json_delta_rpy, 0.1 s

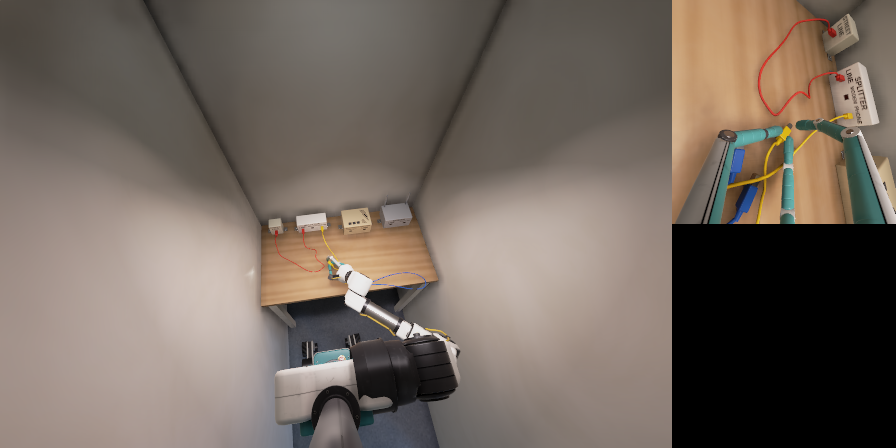R 508 -50 24, 62 36 -70, 74 -57 36, 19, tips 0 -9 200, 23 14 200, -5 11 199. Base. Camera 38 -16 1226, 50 -7 -86, -14 -99 0

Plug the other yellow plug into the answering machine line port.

{"arm": {"grip": 0.03}}
